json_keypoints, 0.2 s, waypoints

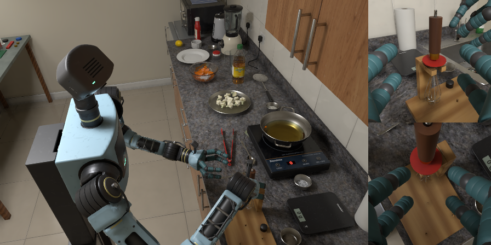R 540 -118 232, 35 52 -77, 86 -50 6, 37, tips 19 -27 131, 19 27 131, -19 26 131, -19 -27 131. L 474 14 226, 82 -57 0, -57 -82 0, 63, tips 19 38 131, 19 -41 132, -19 -41 132, -19 41 132. Base. Camera 250 -749 1082, 9 78 -62, 99 -16 -6
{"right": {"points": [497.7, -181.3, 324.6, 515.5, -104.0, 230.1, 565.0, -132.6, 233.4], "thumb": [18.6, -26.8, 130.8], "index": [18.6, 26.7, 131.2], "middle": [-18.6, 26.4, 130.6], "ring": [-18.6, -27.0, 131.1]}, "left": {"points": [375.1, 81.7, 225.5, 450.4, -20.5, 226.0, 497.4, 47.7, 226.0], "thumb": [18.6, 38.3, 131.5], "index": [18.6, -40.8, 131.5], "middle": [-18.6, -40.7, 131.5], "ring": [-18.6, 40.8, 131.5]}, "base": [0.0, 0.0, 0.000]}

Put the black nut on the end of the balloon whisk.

{"right": {"points": [569.6, -198.8, 296.0, 536.4, -171.7, 180.3, 590.3, -153.5, 183.2], "index": [18.6, 26.7, 131.1], "middle": [-18.6, 27.0, 130.4], "ring": [-18.6, -26.2, 130.5]}, "left": {"points": [374.7, 69.1, 216.1, 455.4, -25.2, 215.7, 491.4, 27.0, 216.0], "thumb": [18.6, 28.6, 130.5], "index": [18.6, -27.5, 130.5], "middle": [-18.6, -27.5, 130.6], "ring": [-18.6, 27.5, 130.6]}, "base": [-0.1, 0.1, 0.000]}
